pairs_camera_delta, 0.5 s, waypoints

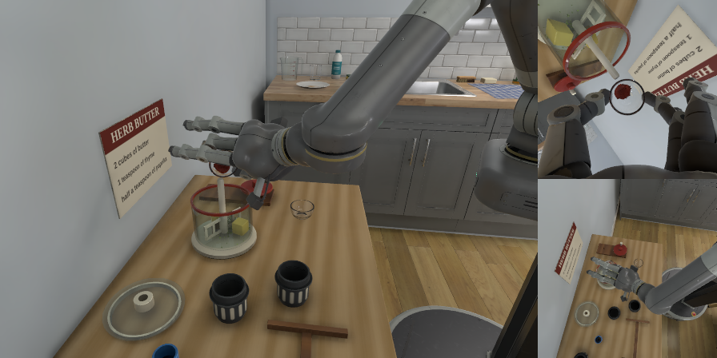R -86 -35 669, -64 8 77, -71 -44 -54, 52, tips 0 -39 176, 30 99 175, 0 36 178, -30 94 177. Base. Camera 468, 0 -89 -45

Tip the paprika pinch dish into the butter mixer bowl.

position x=+5 y=+7 z=-6 rotation rx=+18.2 ry=-13.5 rz=+1.6 grip=-15 thumb thumb_x=+0 thumb_y=+17 thumb_z=-4 index index_x=+0 index_y=+0 index_z=+0 middle middle_x=+0 middle_y=-25 middle_z=-7 ring ring_x=+0 ring_y=+0 ring_z=+0
